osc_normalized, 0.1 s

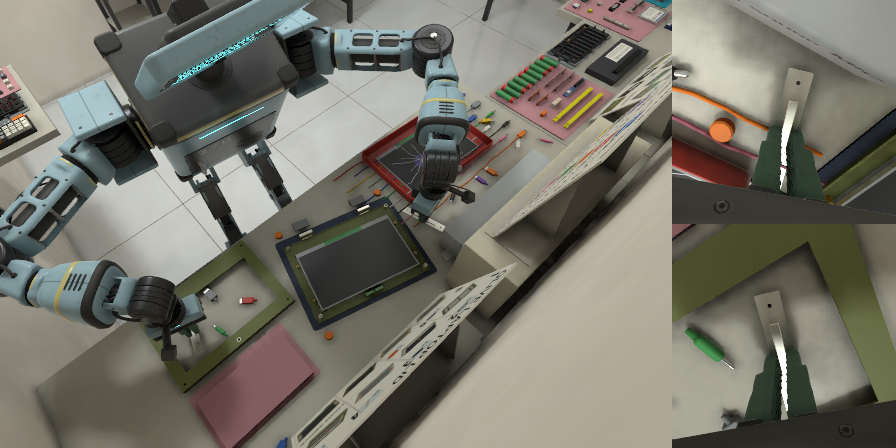R 462 -326 15, 0 0 -100, -15 -99 0, 7. L 546 315 15, -1 0 -100, 35 -94 0, 7. Base. Camera 880 -167 907, -44 27 -86, 57 82 -4

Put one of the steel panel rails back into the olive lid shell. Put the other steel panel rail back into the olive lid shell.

[0.008, 0.045, 0.060, 0.000, 0.000, 0.000, 1.00, 0.002, -0.015, 0.059, 0.000, 0.000, 0.000, 1.00, 0.000, 0.000, 0.000]
